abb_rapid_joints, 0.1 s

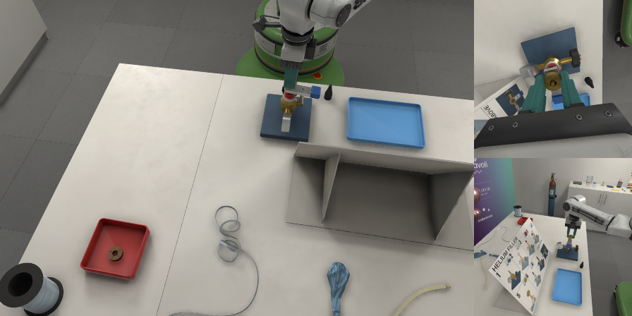R joints -58 57 86 91 -57 -94 -118, 794 49 159, 0 0 -100, -100 3 0, 29. Torso joints 543. Base. Camera 1486 84 829, -54 -14 -83, -21 98 -3
MoveAbsJ [-58.2,56.8,86.2,90.7,-57.0,-93.6,-118.4], vmax, fine, tool0;
g_MoveTo 28.8;
Set_torso [542.8];
Set_base [0.0,0.0,0.0];

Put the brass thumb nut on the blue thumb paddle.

MoveAbsJ [-58.3,55.9,86.7,89.8,-56.0,-92.5,-117.8], vmax, fine, tool0;
g_MoveTo 0.0;
